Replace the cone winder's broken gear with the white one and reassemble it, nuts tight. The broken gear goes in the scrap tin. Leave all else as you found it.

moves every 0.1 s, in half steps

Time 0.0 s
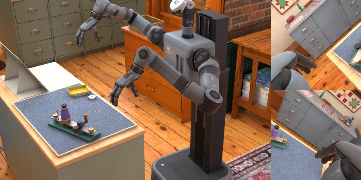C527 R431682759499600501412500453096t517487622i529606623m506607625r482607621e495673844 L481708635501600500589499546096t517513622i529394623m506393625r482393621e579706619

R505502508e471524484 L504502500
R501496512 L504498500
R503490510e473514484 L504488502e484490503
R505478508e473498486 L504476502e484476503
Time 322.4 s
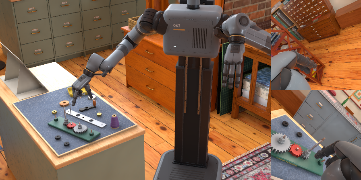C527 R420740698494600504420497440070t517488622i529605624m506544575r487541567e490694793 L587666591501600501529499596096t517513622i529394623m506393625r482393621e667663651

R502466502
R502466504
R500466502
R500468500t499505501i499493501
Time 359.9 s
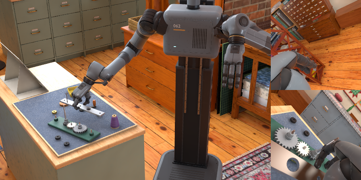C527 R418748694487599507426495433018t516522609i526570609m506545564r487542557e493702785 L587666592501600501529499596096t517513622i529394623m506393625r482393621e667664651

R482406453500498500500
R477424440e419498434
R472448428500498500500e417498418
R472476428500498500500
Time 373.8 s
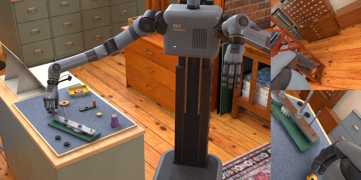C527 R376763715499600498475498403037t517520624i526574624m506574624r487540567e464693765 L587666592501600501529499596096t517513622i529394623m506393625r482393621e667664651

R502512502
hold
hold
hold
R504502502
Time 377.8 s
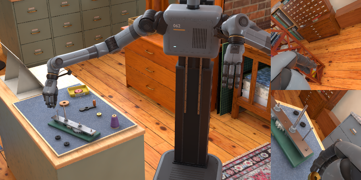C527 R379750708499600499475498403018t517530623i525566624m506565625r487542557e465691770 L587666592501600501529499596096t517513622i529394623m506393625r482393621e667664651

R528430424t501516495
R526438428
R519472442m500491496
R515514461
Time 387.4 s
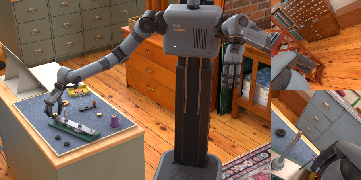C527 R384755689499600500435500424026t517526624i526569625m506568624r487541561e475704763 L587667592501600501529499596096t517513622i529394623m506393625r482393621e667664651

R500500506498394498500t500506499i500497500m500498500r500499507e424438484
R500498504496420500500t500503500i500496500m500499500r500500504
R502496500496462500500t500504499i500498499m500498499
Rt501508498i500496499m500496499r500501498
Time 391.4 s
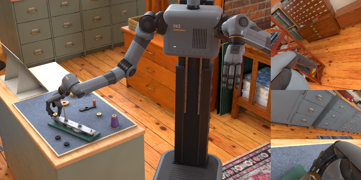C527 R384756689499600498405500530019t516530623i525565625m506565624r487542557e483714739 L587667591501600501529499596096t517513622i529394623m506393625r482393621e667664651

R502498502502506500500t501504499i500498499m500498499
R502498502502498500500t500499500i500501500m500500499r500499501
R502500502500462500500t500499500m500501500
R502500504500420500500t500499500i500502500m500502500e487490559
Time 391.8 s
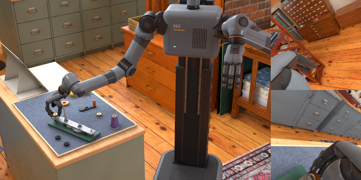C527 R384756689499600499401500511022t516528624i525566625m506567624r487541558e483714741 L587667591501600501529499596096t517513622i529394623m506393625r482393621e667664651

R504500506500398500500t500498500i500503500m500503500
R504500506498392498500
R502502504498392498500m500501500
R502502504498392500500t500498500r500500503
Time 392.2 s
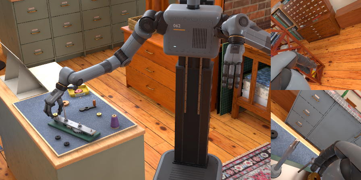C527 R384755689499600500423499436026t516526624i526569625m506569624r487541558e477707760 L587667592501600501529499596096t517513622i529394623m506393625r482393621e667664651

R502502506498394498500r500499505
R500500506498396498500m500500501r500499506
R500498504496428500500r500499506
R502496502496470498500r500500504
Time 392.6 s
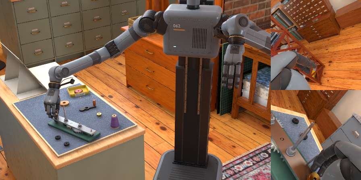C527 R384755689498600499475498403028t516525624i526569625m506569625r487540565e465695763 L587667592501600501529499596096t517513622i529394623m506393625r482393621e667664651

Rt501500500
hold
R502502502500500500500r500500501
R502502502
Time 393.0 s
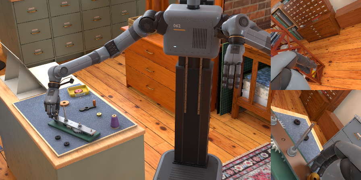C527 R384755689499600499476499403028t517525624i526569625m506569625r487540566e464695762 L587667592501600501529499596096t517513622i529394623m506393625r482393621e667664651

Rt500504500i500495500m500496500
Rt500503499i500498499m500498499
Rt500501500i500499500m500499500
Rt500501500i500499500m500499500
Rt500506499i500496500m500497500r500500499
Rt501511497i499493498m500494498r500500497
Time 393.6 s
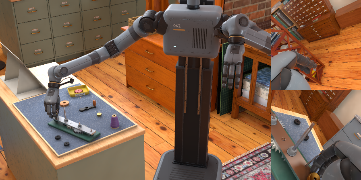C527 R384755689499600499476499403021t517528623i525565625m506566625r487540566e464695762 L587667592501600501529499596096t517513622i529394623m506393625r482393621e667664651

Rt501513497i499493498m500494498
Rr500500497
R502500502500512500500m500495498r500500497
R502502504500550500500r500500497e522524498
R502502506500584500500t501512497r500500497
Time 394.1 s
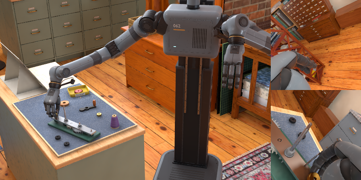C527 R384755689500600499460499408019t517529623i525564624m506564624r487540562e467697764 L587667592501600501529499596096t517513622i529394623m506393625r482393621e667664651

R502502504500598502500
R502502502500602502500m500494498r500500497e550562446
R502502502500604502500
R500502502500608502500
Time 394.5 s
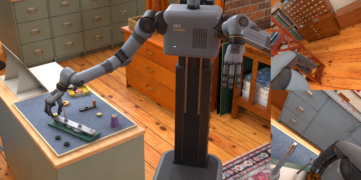C527 R384755689500600498408499461019t517530623i525565624m506565624r487540559e479709758 L587667592501600501529499596096t517513622i529394623m506393625r482393621e668664651

R500502502502608500500i499493498r500501498
R500502502502604500500
R502502504502568502500
R502500504502526502500t501509498i500495499m500496499r500501500
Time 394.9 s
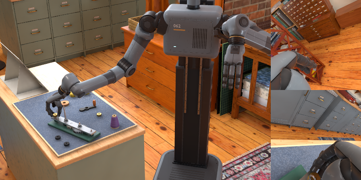C527 R384756689499600498403500526019t516529623i525564624m506565624r487541557e483714740 L587667592501600501529499596096t517513622i529394623m506393625r482393621e668664651

Rt501503499i500498499m500498499
R502500506502496500500t501500500i500501500m500501500r500500501
R502502506502458500500t500499500i500501500r500499500
R502502504500416500500t500499500i500502500m500502500r500499500e485488563
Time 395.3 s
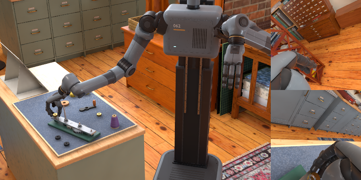C527 R384756689499600499402499518021t517528624i525566624m506566624r487541557e483714743 L587667591501600501529499596096t517513622i529394623m506393625r482393621e667664651

R502500506498396498500t499498500i500502500m500502500
R502500506498392498500i500502500m500502500
R502500504498392500500m500501500
R502502504498390500500t500503500i500499500m500498500r500499509
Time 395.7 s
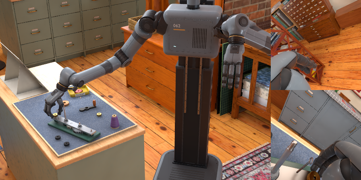C527 R384756689499600499418499443026t517526624i525568624m506568624r487541557e476706762 L587667592501600501529499596096t517513622i529394623m506393625r482393621e667664651

R502502504498394500500t500502500i500499500m500500501
R500498504498400500500t501506499i500498500m500498500r500500507e428442472
R502496504498430498500t501509498i500496499m500496499r500501499
R502494502496472498500t501512497i500494499m500495498r500500497
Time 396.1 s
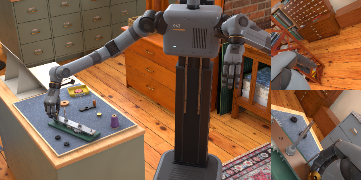C527 R384756689499600499473499404021t517530623i525567625m506566625r487540565e464694764 L587667592501600501529499596096t517513622i529394623m506393625r482393621e667664651

R502496500498494500500t501510497r500500497
Rt500507498r500500497
R504498500500528500500t500508498r500500497e515526481
R504498500500570500500e541548489
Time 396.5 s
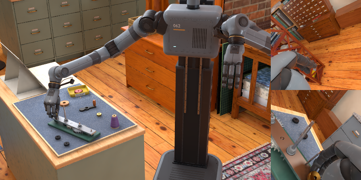C527 R384755689499600499473499404019t517530623i525567625m506566624r487540561e466696763 L587667592501600501529499596096t517513622i529394623m506393625r482393621e667664651

R504498500500594500500t501509498r500501497
R504498500498604500500t501511498i500495499m500496499
R502498500500608502500t502512497m500495499r500501498e550564426
R502498498500608502500m500495498r500501498
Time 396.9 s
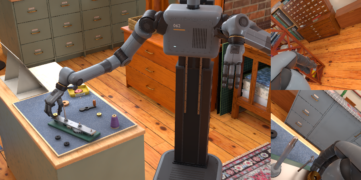C527 R384756689500600498417499445019t516531623i525567625m506566624r487541558e479709759 L587667592501600501529499596096t517513622i529394623m506393625r482393621e667664651

R500498500500610502500t502512496i499493498m500494498
R500498500502610502500
R500498500502584502500
R500498502502540502500
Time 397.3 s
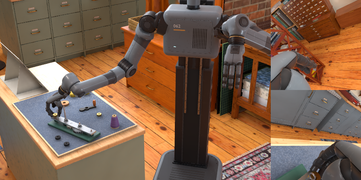C527 R384756689500600498404500526019t516530623i525565624m506565624r487542557e484715739 L587667591501600501529499596096t517513622i529394623m506393625r482393621e667664651

R502496502t501507498i500497499m500497499
Rt501500500i500501500m500501500
R502498504500476500500t500499500i500501500
R502498504500432500500t500499500i500502500m500502500e488492547
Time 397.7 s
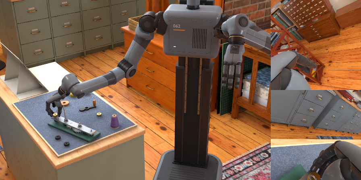C527 R384756689499600499403500524022t517528624i525566624m506566624r487542556e484715740 L587667592501600501529499596096t517513622i529394623m506393625r482393621e667664651

R504500504500402500500t500499500i500503500m500502500
R504502506500394500500t500499500m500502500
R502502506498392500500i500501500
R502502504498390498500t500498500r500499504
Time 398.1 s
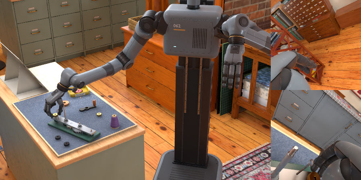C527 R384755689499600500414499449025t517527623i526569624m506568624r487542556e479709759 L587667592501600501529499596096t517513622i529394623m506393625r482393621e667664651

R502502504498392498500t500503500i500496500m500496500r500498510
R500502506498396498500t500503500
R500498504498418500500i500496500
R502498504498458500500t500503499i500500499m500500499
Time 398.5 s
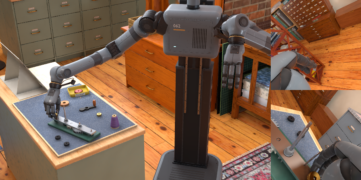C527 R384755689498600500470499404021t517528624i525566625m506565625r487540566e465696763 L587667592501600501529499596096t517513622i529394623m506393625r482393621e667664651

R504498504498488498500t501508498i500498499m500499499r500501498
Rt501513496i500496499m500496498r500500497
R504500502500518500500t501511497
R504502500500558500500t501511497i500494499m500494498r500500497
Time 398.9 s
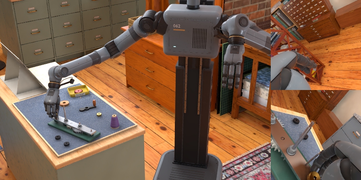C527 R384755689499600499470499405019t517530623i525566624m506565624r487540564e465696763 L587667592501600501529499596096t517513622i529394623m506393625r482393621e667664651

R504500500500588500500r500500497e542544493
R504500500498598500500
R502500498498602500500r500500497
R502500498500606502500
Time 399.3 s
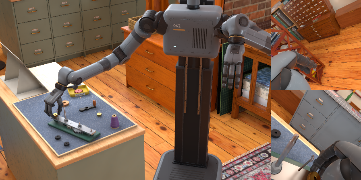C527 R384756689500600498415499447019t517530623i525566624m506565624r487540561e477706762 L587667592501600501529499596096t517513622i529394623m506393625r482393621e667664651

R502500500502608502500
R502500500502608502500r500501498
R500500500502598502500
R502498500502558500500
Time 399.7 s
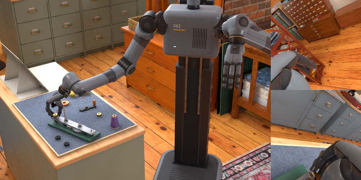C527 R384756689499600498403500522019t516530623i525565624m506565624r487541558e483714742 L587667592501600501529499596096t517513622i529394623m506393625r482393621e667664651

R502498502502520500500t501508498i500497499m500497499
Rt501502500i500499500m500499500
R502498504500490500500t501500500i500501500m500501500r500500501
R502500504500450500500t500499500i500502500m500501500
